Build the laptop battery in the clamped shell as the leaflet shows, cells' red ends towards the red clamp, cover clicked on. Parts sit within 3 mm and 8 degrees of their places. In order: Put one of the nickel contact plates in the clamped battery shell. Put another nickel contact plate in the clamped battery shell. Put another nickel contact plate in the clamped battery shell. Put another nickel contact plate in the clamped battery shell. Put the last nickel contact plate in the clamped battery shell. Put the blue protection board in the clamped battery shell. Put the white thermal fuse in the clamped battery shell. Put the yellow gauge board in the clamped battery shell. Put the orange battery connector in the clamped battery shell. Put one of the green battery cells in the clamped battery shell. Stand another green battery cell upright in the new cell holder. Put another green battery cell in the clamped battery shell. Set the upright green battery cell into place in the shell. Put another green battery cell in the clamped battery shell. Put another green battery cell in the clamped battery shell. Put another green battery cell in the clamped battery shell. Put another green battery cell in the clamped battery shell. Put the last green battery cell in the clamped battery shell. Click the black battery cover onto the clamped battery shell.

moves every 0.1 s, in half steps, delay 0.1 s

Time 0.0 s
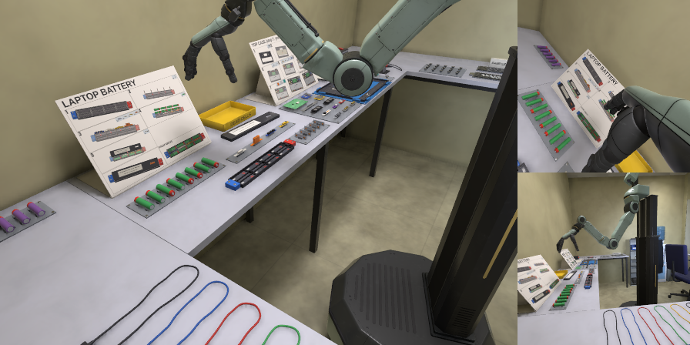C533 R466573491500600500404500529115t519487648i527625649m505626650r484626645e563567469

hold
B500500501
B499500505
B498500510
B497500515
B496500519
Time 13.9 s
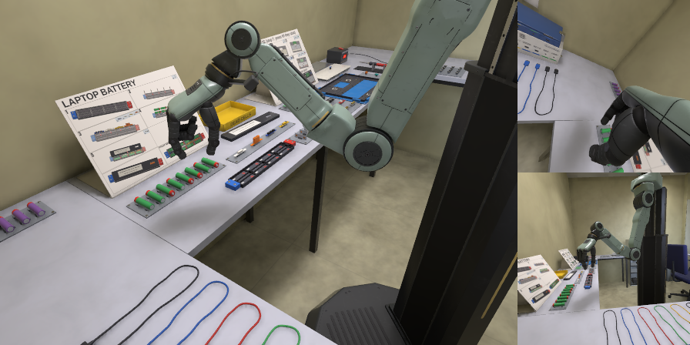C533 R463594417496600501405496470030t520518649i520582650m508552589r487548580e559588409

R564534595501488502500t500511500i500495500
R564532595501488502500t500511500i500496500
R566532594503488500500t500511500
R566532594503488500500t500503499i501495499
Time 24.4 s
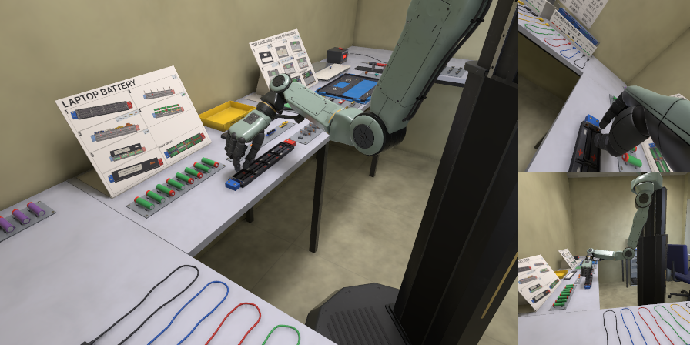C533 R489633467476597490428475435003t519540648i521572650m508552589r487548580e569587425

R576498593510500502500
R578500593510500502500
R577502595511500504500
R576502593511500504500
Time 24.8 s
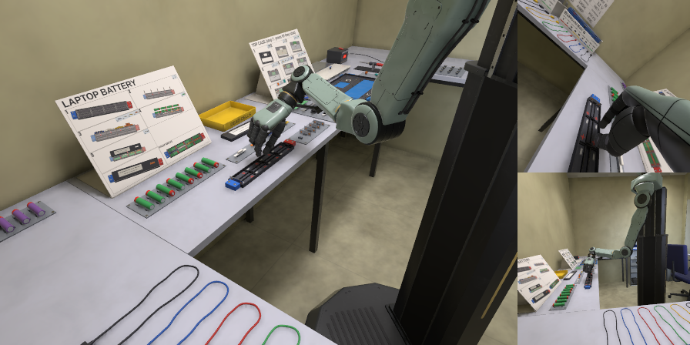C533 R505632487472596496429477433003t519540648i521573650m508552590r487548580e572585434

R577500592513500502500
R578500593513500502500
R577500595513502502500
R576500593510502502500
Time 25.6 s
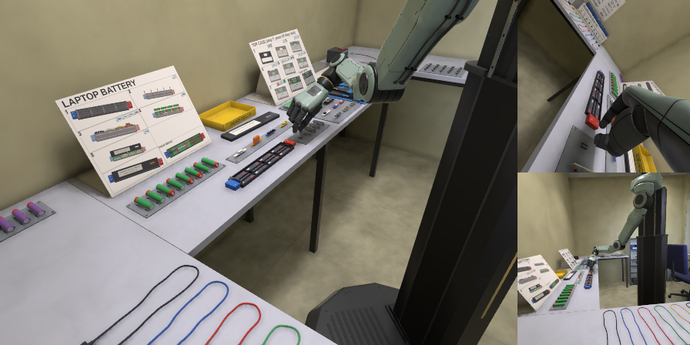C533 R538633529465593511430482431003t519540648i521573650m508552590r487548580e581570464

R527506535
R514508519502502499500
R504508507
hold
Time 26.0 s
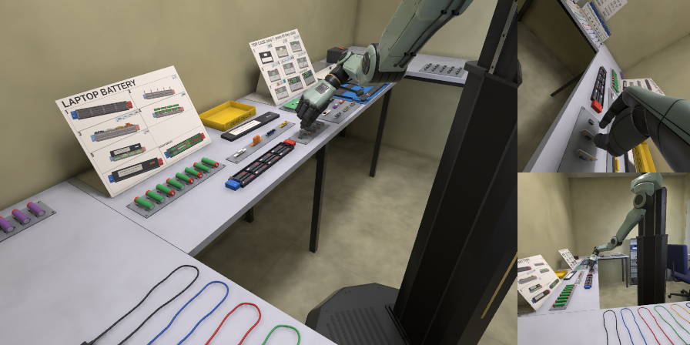C533 R545634538465593512430483430003t519540648i521573650m508552590r487548580e584561474

R502502499
hold
R500500500
hold
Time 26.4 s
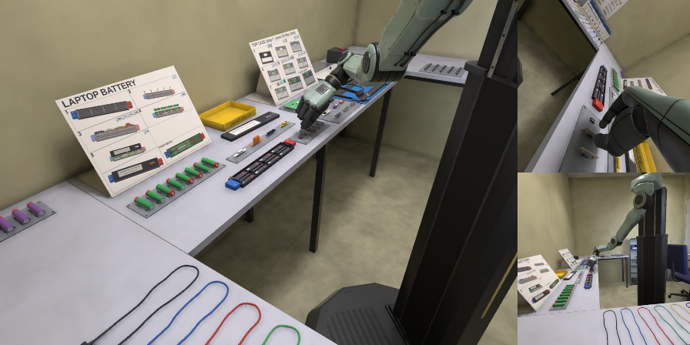C533 R545635539465593513430483431003t519540648i521573650m508552590r487548580e584561474

hold
hold
R500510500
R500518500503500500500
R500518500
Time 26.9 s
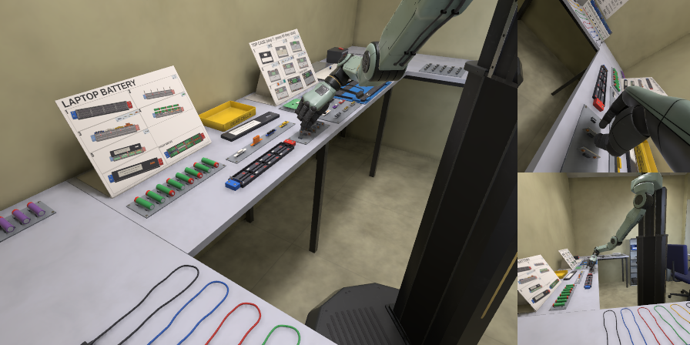C533 R545636539465593513430484431003t519540648i521573650m508552590r487548580e584561474

R500514500500500500500
R500510500
R500506500
hold
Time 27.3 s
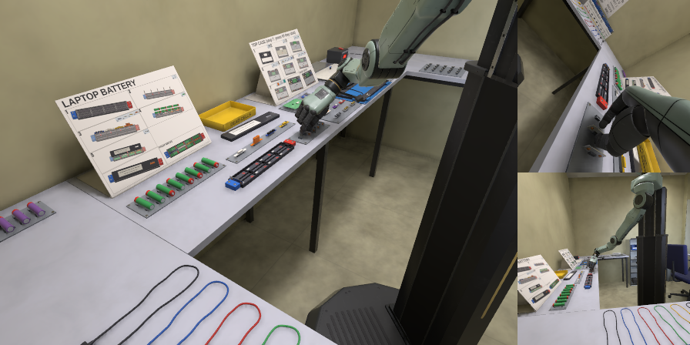C533 R545639539465593514430484431003t519540648i521573650m508552590r487548580e584560475

R500500500
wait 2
Rt500502500i500497500
Rt500503500i500495500
hold
Rt500503500i501495500
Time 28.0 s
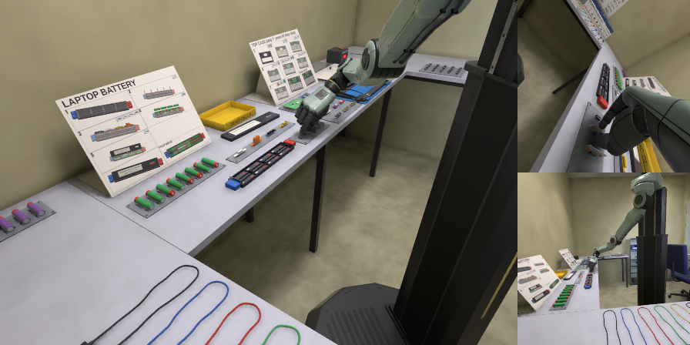C533 R545639539465593514430484430000t519542648i521570650m508552590r487548580e584560475

Rt500503500i501495500
Ri501495500
Rt500503501
Rt500503501i500499500
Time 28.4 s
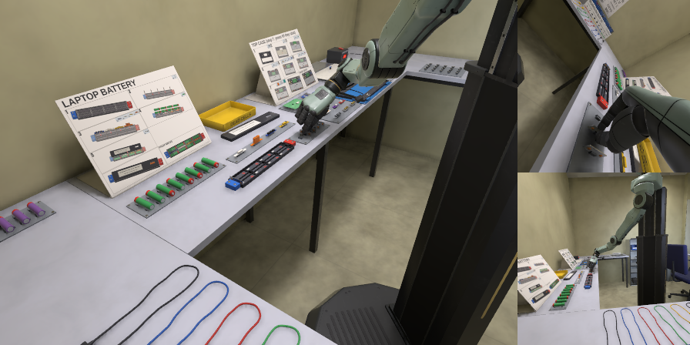C533 R545639539465593514430484430000t520545648i522564651m508552590r487548580e584560475

Rt500504500
Rt501505498i501493498m500500499r500500499
Rt501511496i502485495m500500496r500500497
Rt502516493i503480492r500500496
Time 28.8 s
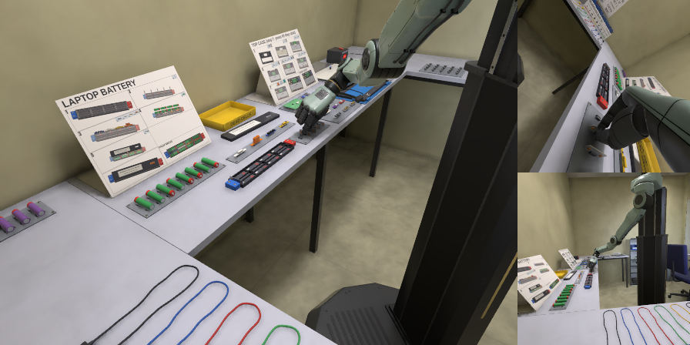C533 R545639539465593514430484430000t519547649i522564651m508552589r487548579e584560475

R500492500m500500496r500500496
R500476500t502517494i503481493m500500496r500500497
R493466492t502518494m500500496r500500497
R481466475m500500496r500501497
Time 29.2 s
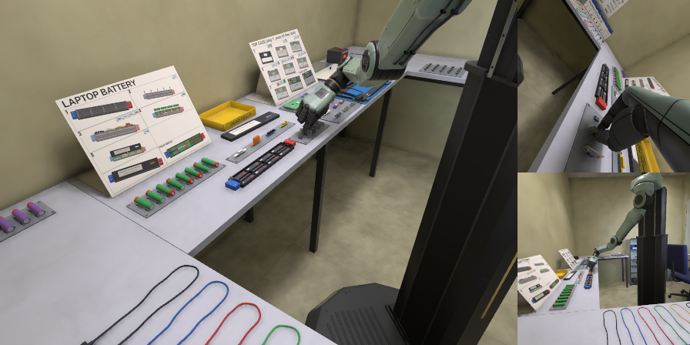C533 R545637539465593514430484431000t519547648i522561650m508552584r487548575e584561474

R466474455498500501500
R448486437497500503500i503483493m500500496r500501497
R437494425
R431498414497498503500m500501497r500501497
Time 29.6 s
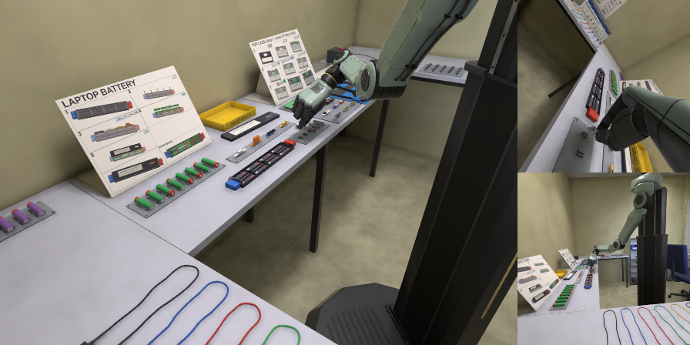C533 R538631530465593513430483431000t519547649i523561650m508552579r487549571e581572462

R429500408495498504500
R426502405495500504500
R424502407495500504500m500501499r500502499
R426502408495500504500
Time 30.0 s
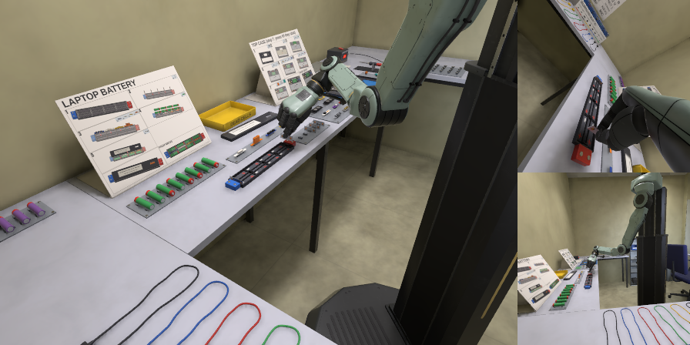C533 R522631510464593512430481431000t519547648i522562650m508553577r486550568e577582444

R424500407495500504500
R426502408497500505500
R428504411497498505500
R435508419495498504500
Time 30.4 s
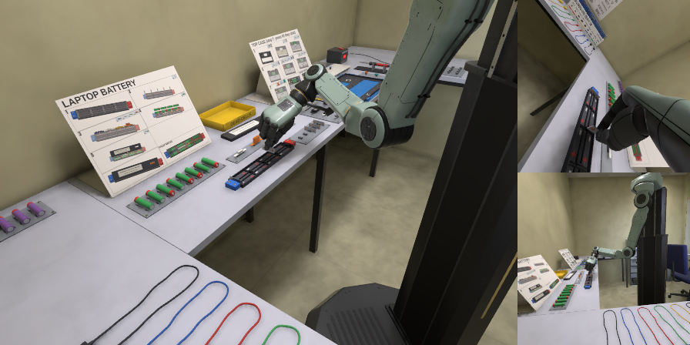C533 R506631489462592510430479432000t519547648i522562650m508554576r486552568e575587428

R448514434
R466520455
R482524476
R493518492
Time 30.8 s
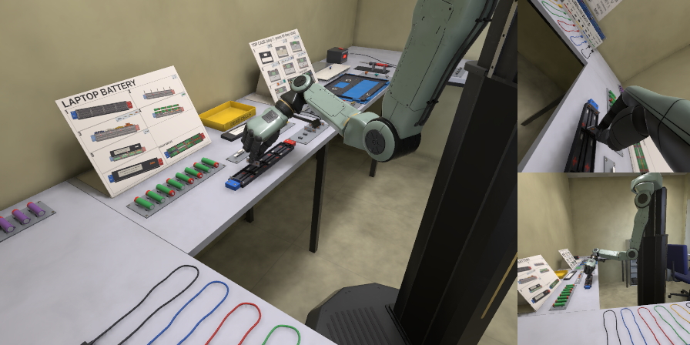C533 R495634474462592508431477431000t519547648i522562650m508554576r486552568e575589419

R499510498
hold
R500502500498500501500
hold
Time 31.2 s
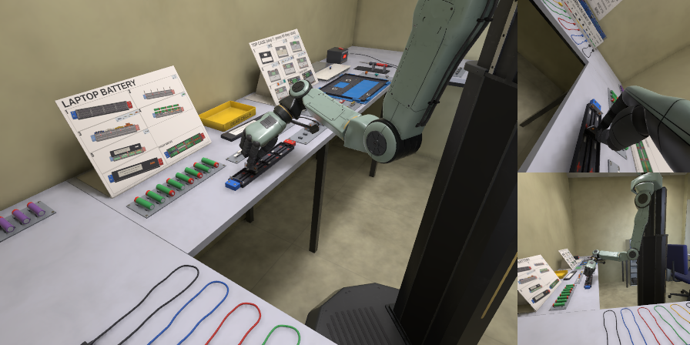C533 R494636473461592507431476431000t519547648i523562650m508554576r486552568e576590418

hold
hold
R499502498500502500500
R497506497500504500500
R499506496500504500500
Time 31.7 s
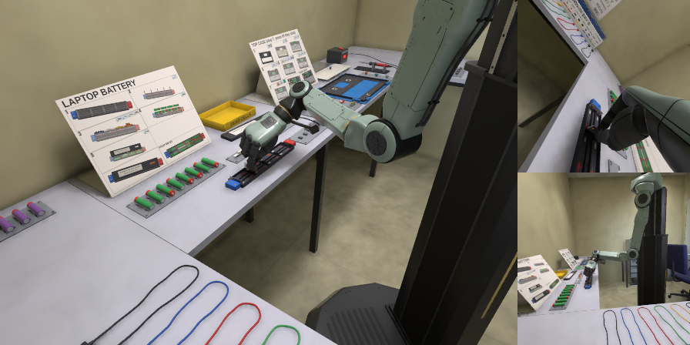C533 R493637473460592507431475432000t519547648i523562650m508554576r486552568e576590418

R500504500
R501502502
R503502503
hold
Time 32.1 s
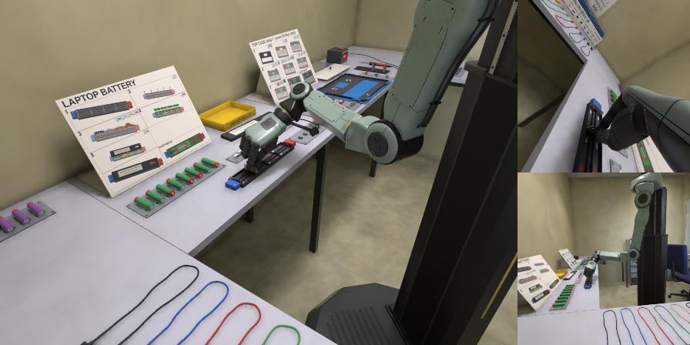C533 R493637473461592508430475433000t519547648i523562650m508554576r486552568e576590418

R503502503
R503502503
R503504503
R500502503498500501500
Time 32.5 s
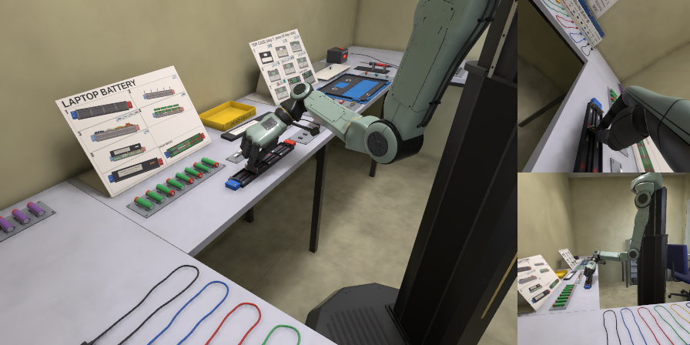C533 R494638473461592508430475433000t519548648i522562650m508554576r486552568e576590418

R498502501
R499504498498500501500
R499504498498500501500
R500502500498500501500
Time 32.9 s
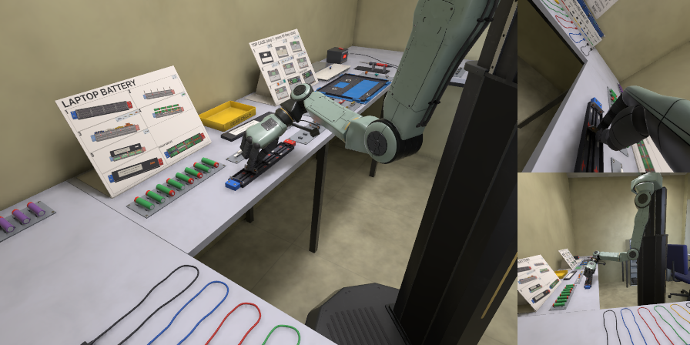C533 R494638473460591507430474434000t519548648i522562650m508554576r486552568e576590418

R500500500
hold
hold
Rt502509497i502491497
Rt500501500i500499500
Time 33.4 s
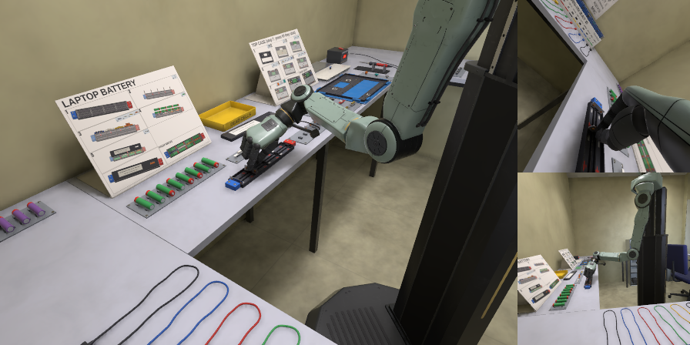C533 R494639473459591506430473434000t519548648i522562650m508554576r486552568e576590418

Rt500499500i500501500
hold
Rt500499500i500500499
Ri500501500
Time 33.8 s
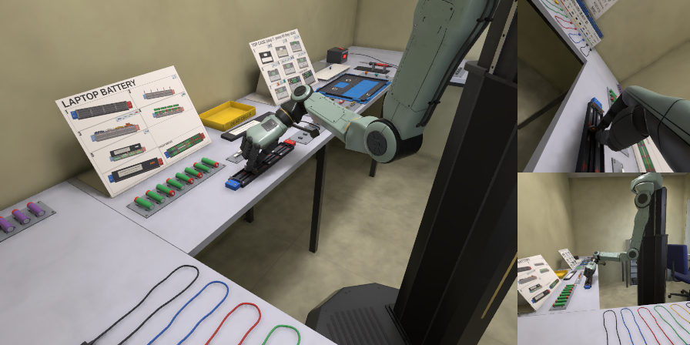C533 R494639473459591506430473434000t519546649i523564651m508554576r486552568e576590418

Rt500495500i499505500m500500501r500500501
Rt500492499i498510499m500499506r500498505
Rt501494500i499507500m500498508r500499506
Rt500498500m500499504r500499506
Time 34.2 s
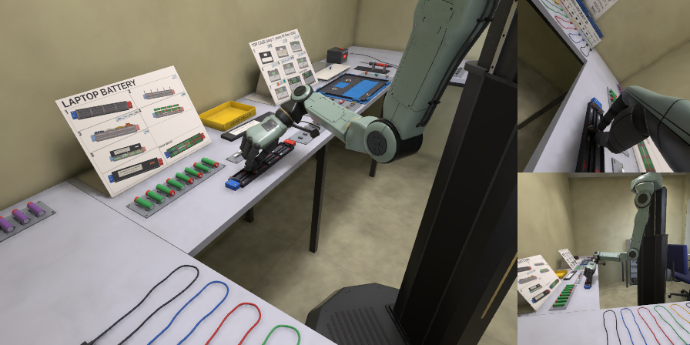C533 R494639473459591506430473434001t519541649i522568650m508554578r487551569e576590418

R500492500t500501500m500498505r500499506
R502478499m500499505r500498505
R507472508499510498500m500499504r500498504
R520476523497524497500m500500503
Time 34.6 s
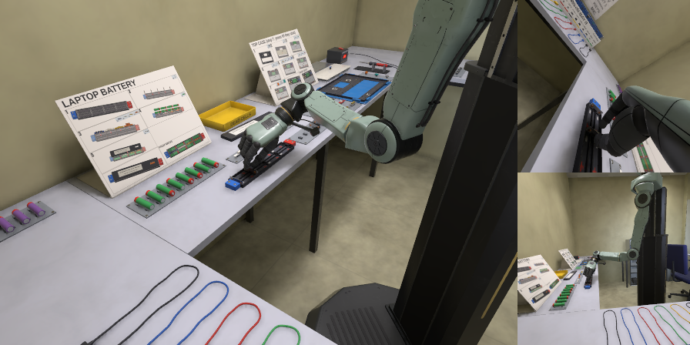C533 R494636473459591506430473434003t519540648i521573650m508551586r487549578e576590418

R534484539498542494500m500501502
R544490554496558493500
R545494559495566494500m500501501
R543498556493570495500
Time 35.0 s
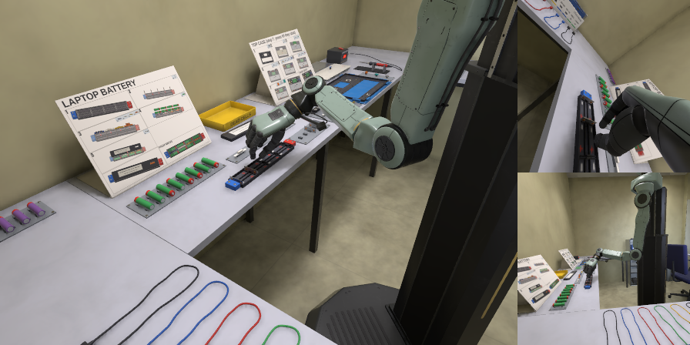C533 R501633482466593515412475459003t519540648i521573650m508552589r487548579e580591412

R542500554492570494500
R540500552492570494500
R538498549492570497500
R534498545493566498500
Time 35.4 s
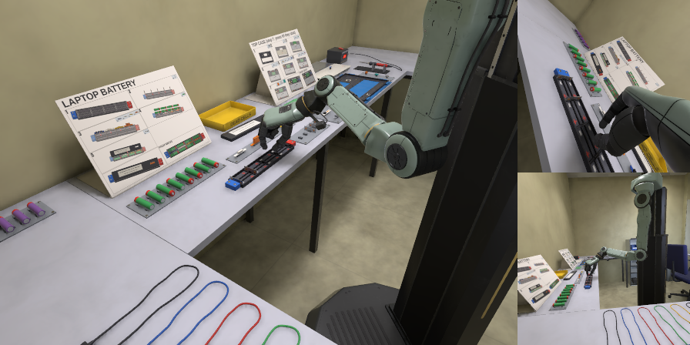C533 R511632495481596522403478511003t519540648i521573650m508552589r487548579e584591404

R531500542494562500500
R530500540494558500500
R528500539494556500500
R527500540496558501500
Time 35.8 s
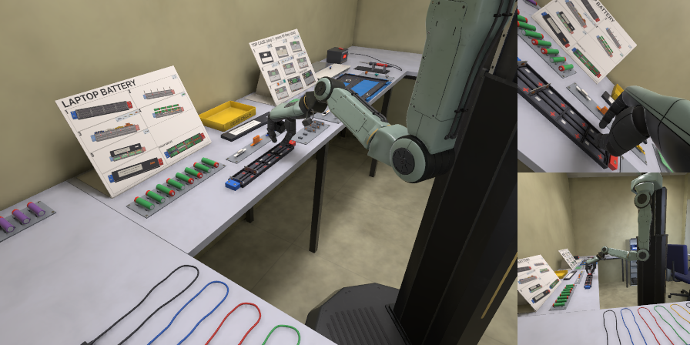C533 R518632504492597522420481557003t519540648i521573650m508552589r487548579e585591401

R528500539494558502500
R528498539494556502500
R530498540494556502500
R531500542495558504500
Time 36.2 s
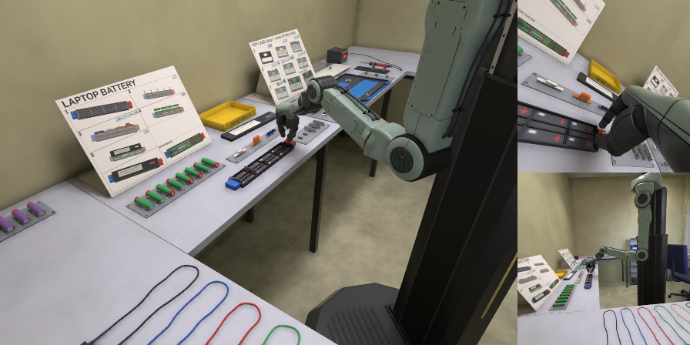C533 R525632513499598518452484586003t519540648i521573650m508552589r487548579e584591403

R532502543497562505500
R535500549495566507500
R539500551495568507500
R542500554498570507500
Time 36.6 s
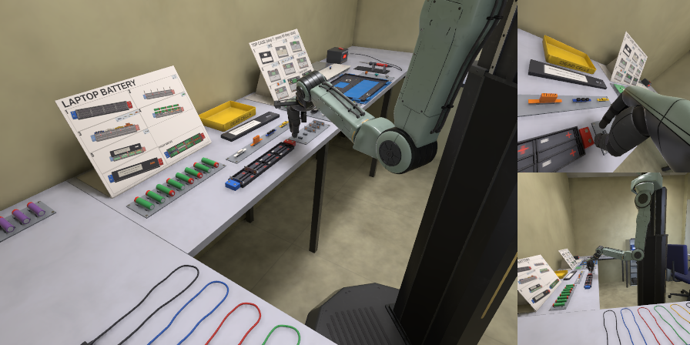C533 R533632523501599514498487599003t519540648i521573650m508552589r487548579e579591411

R545500559498570507500
R547500560499568508500
R547500557501562507500
R542500551501552504500
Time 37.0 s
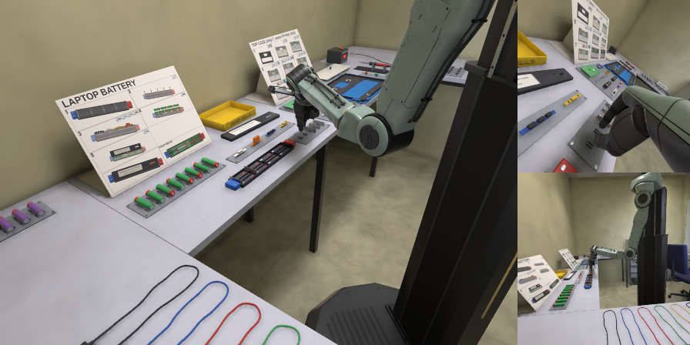C533 R542632536500599511549490586003t519540648i521573650m508552589r487548579e572588425

R531502539501538502500
R522506526500524500500
R510508512500512500500
R504508505
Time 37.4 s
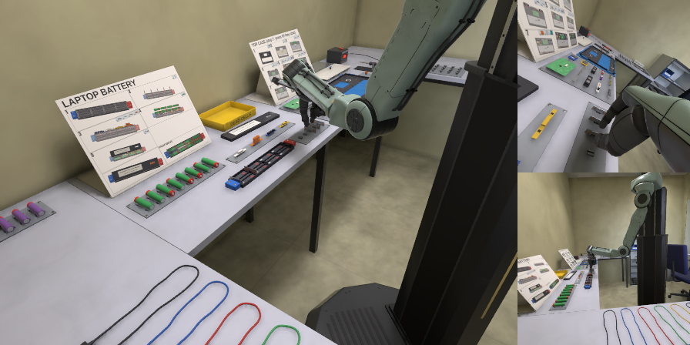C533 R550633545500599512573492568003t519540648i521573650m508552589r487548579e568584437

hold
hold
hold
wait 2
R500510500
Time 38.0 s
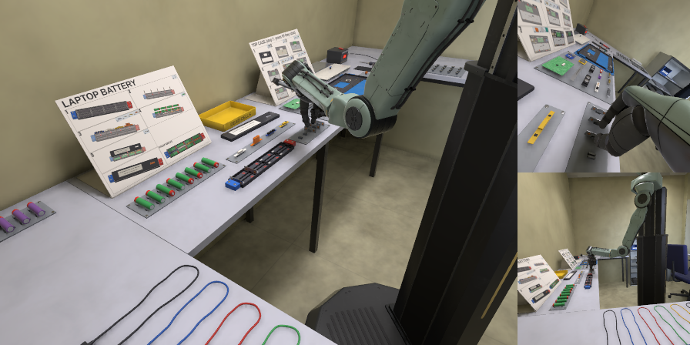C533 R550634545501599512574492566003t519540648i521573650m508552589r487548579e567583438

R500520500
R500520500
R500516500
R500512500
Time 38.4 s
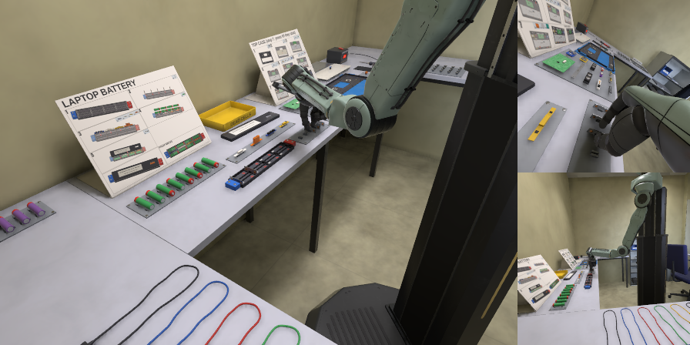C533 R550638545501599512574492567003t519540648i521573650m508552589r487548579e567583438

R500506500
hold
hold
Rt500502501i500496500
Rt500504501i500494500
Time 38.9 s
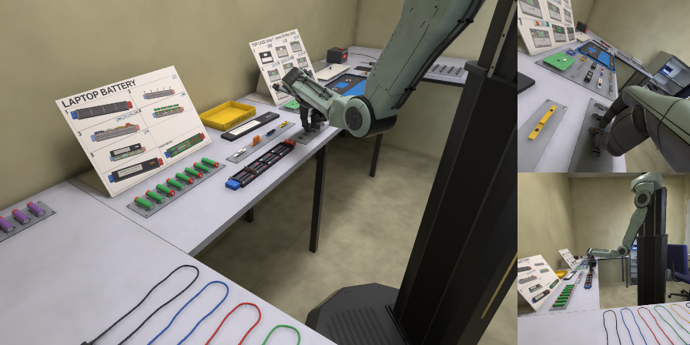C533 R550639545501599512574492566003t519540648i521572651m508552589r487548579e567583438

Rt500505500i500494500
Rt500506500i501493500
Rt501506500
Rt500505500
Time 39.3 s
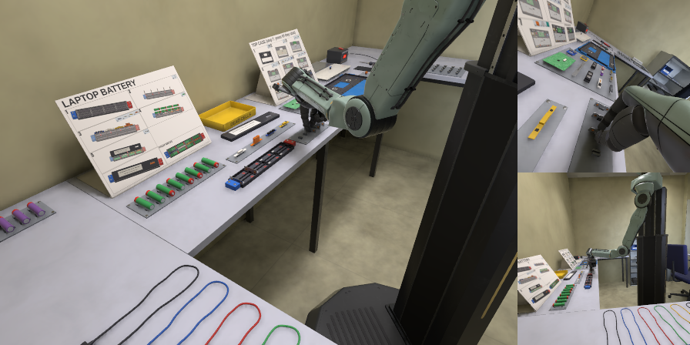C533 R550639545501599512574492567000t519546649i522565651m508552589r487548579e567583438

R500494500t501504498i501494498
R500480500t501510496i502487496m500500497r500501497
R493468492t502516493i503482492m500499496r500500496
R484466479t502517493i503482492
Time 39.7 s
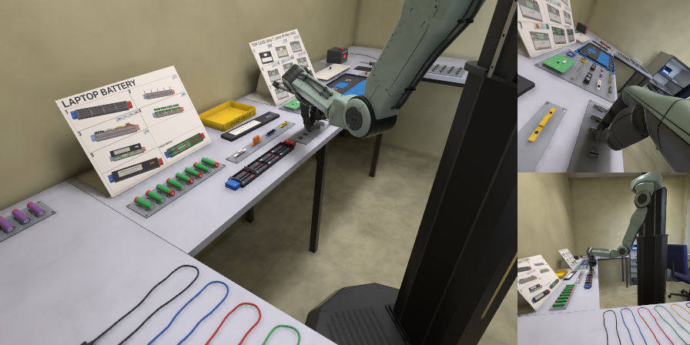C533 R550636545501599512574492566000t519547649i522563651m508552588r487549578e567583438

R469472461502500499500t502518493i503482493m500500496r500500497
R450482440m500500496r500500497
R436490423502500499500t502517494m500500496r500500497
R432496416503500497500m500500496r500501497
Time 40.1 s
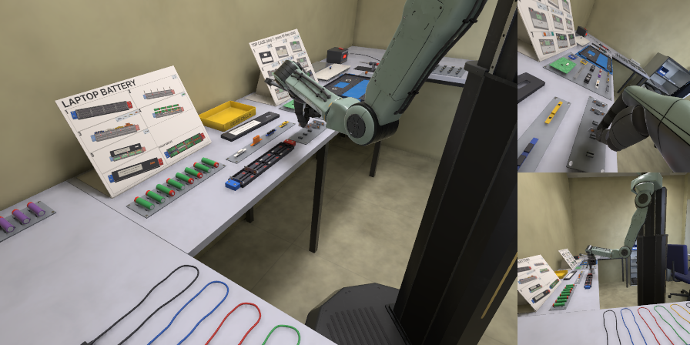C533 R542631535501599513574490566000t519548648i522562650m508552582r487549574e567585432

R430502413503500497500m500500496r500501497
R430502413
R430500413502500499500m500501497r500501497
R430502413502500496500
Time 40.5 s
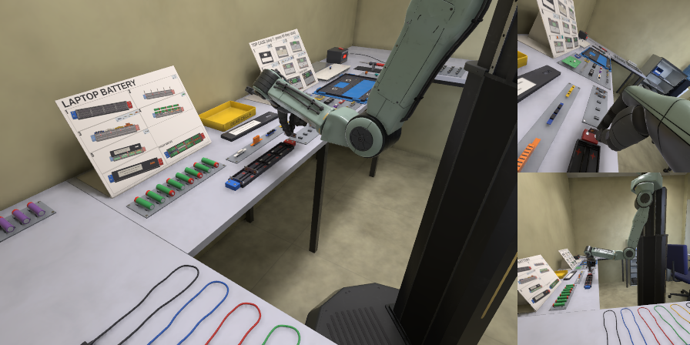C533 R526631515503599516574487566000t519548648i522562650m508552578r487549570e565587422

R430502413
R428502414502500499500m500502499r500502499
R435506422
R445512434499500498500
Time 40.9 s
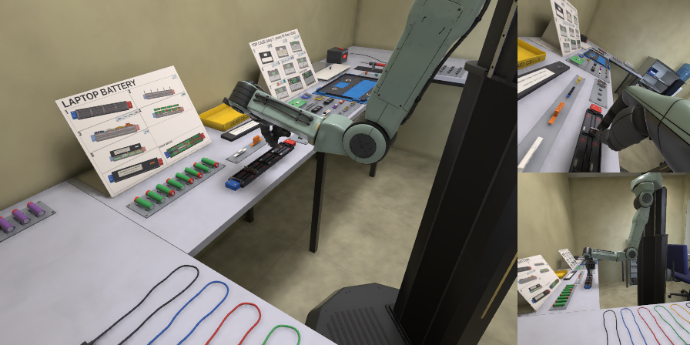C533 R511631496505598519574483566000t519548648i522562650m508554576r486551568e562588416

R461520452
R476524473
R490520488498500501500
R496512495
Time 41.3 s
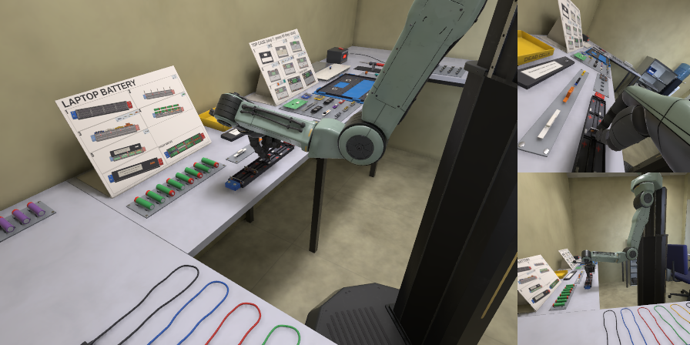C533 R504635487506598519574483566000t519548648i522562650m508554576r486552568e558587414

R499506498
hold
hold
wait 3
R501502502503502500500
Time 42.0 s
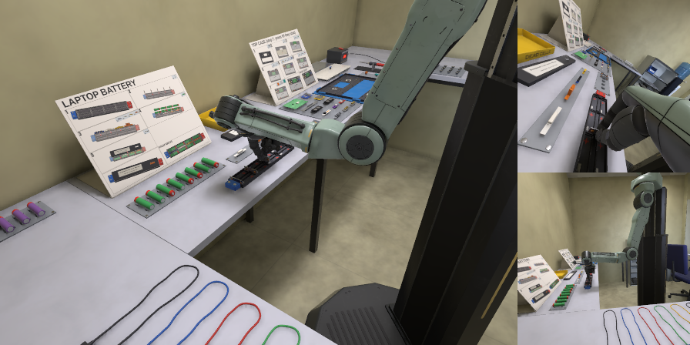C533 R504636486505598519574484566000t519548648i522562650m508554576r486552568e558587414

R501502504504502499500
R500504503
R501504502502500499500
R500504500
